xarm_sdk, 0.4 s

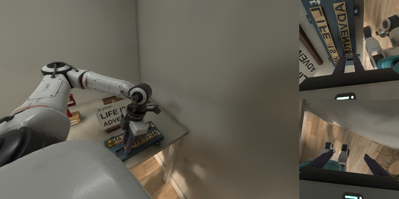R 273 -182 226, 0 0 -100, 0 -100 0, 128. L 233 307 41, -30 10 -95, -24 -97 -3, 27. Base. Head 45 34. Camera 132 63 450, 58 59 -56, 71 -70 0
right.set_servo_cartesian([272.7, -181.6, 226.0, -180.0, 0.1, -0.1])
right.set_gripper_position(850)
left.set_servo_cartesian([232.7, 307.3, 40.6, -178.1, 18.2, -13.2])
left.set_gripper_position(178)
base.move(0.0, 0.0, 0.0)
head.move(45.3, 33.8)

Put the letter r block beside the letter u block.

right.set_servo_cartesian([272.6, -181.9, 226.0, -180.0, 0.1, 0.0])
left.set_servo_cartesian([237.5, 307.1, 37.7, -179.8, 18.4, -13.8])
left.set_gripper_position(0)
base.move(0.0, -0.1, 0.0)
head.move(45.2, 33.8)
